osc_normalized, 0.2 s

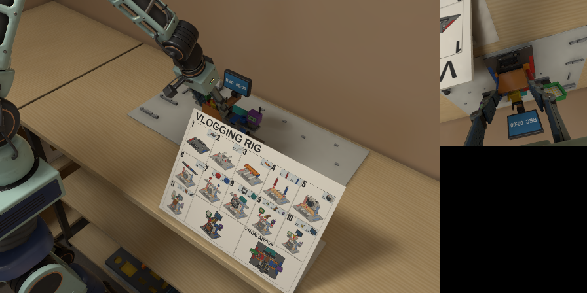R 534 -192 210, 45 0 -90, 0 100 -1, 69. Base. Camera -194 -740 912, 60 42 -69, 61 -79 5

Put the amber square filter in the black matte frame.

[0.007, -0.012, -0.032, 0.000, 0.000, 0.014, 0.14, 0.000, 0.000, 0.000]
